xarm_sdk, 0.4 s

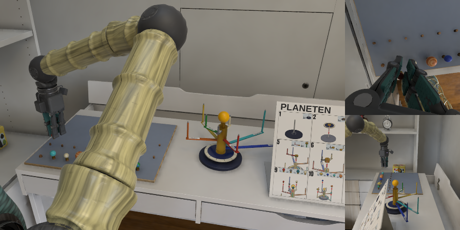R 694 95 120, 1 0 -100, -52 -86 0, 13. Camera -195 -419 669, 88 10 -46, 11 -99 0
arm.set_servo_cartesian([694.2, 94.8, 120.1, -179.9, -0.4, -31.1])
arm.set_gripper_position(96)

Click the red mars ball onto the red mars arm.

arm.set_servo_cartesian([694.6, -8.0, 146.7, -180.5, -0.4, -32.9])
arm.set_gripper_position(0)
